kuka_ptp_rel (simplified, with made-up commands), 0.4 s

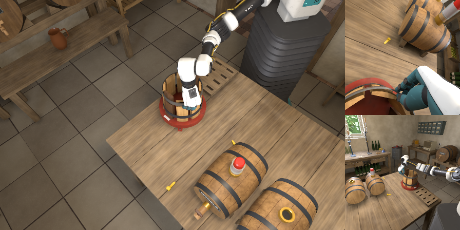R joints 32 61 64 60 -90 -39, 393 -665 954, -32 -14 -94, 91 23 -34, 0, tips 16 39 124, 25 52 126, 3 52 125, -13 47 122, -28 49 109. Torso joints 355. Base. Camera 1023 -812 1909, -52 5 -85, 17 98 -5

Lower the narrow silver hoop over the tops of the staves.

PTP_REL {A1 -0.52, A2 -0.59, A3 -0.63, A4 -0.82, A5 0.55, A6 -0.47}
